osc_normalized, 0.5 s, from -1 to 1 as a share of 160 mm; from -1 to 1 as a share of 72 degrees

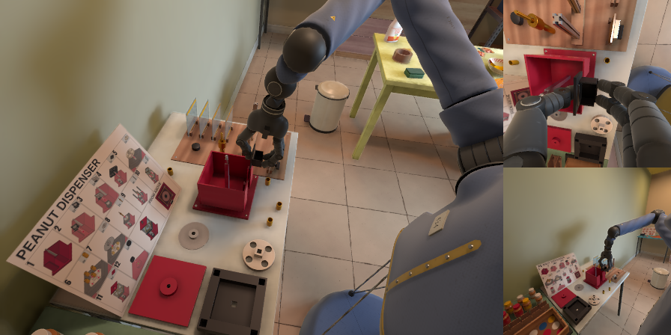R 635 -105 178, 14 3 -99, -95 -29 -14, 31, tips 0 -27 176, 15 26 178, -15 26 178. Base. Camera 402 451 788, 28 -61 -74, -89 -46 5

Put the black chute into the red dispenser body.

[-0.002, 0.119, -0.140, -0.001, 0.004, -0.001, 0.79, 0.000, 0.000, 0.000, 0.000, 0.000, 0.000, 0.000, 0.000, 0.000, 0.000, 0.000, 0.000]
